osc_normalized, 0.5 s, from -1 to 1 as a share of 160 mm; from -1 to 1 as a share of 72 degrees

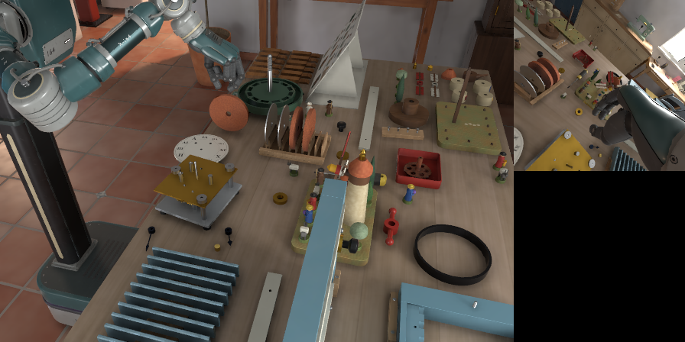R 627 -90 1131, -1 3 -100, 99 12 -1, 15, tips 15 31 125, 23 62 126, 6 62 125, -10 40 66, -21 39 60. Base. Camera 952 -994 1622, -21 76 -62, 97 25 -2

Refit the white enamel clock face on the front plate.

[-0.081, 0.427, -0.250, 0.198, 0.042, 0.067, 0.67, 0.000, 0.000, 0.000, 0.000, 0.000, 0.000, 0.000, 0.000, 0.000, 0.000, 0.000, 0.000, 0.000, 0.000, 0.000, 0.000, 0.000, 0.000]
